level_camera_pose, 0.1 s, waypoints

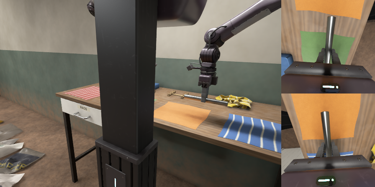R 308 249 757, -1 100 0, 56 0 83, 22. L -1 248 961, 0 100 0, -56 0 -83, 22. Base. Camera 1202, 0 28 96, 100 0 0
R577562439499600500556500583022 L500562490500600500444500417022 B500500500

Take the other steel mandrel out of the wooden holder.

R576562440499600500556501583000 L499562491500600499444500417000 B498497500
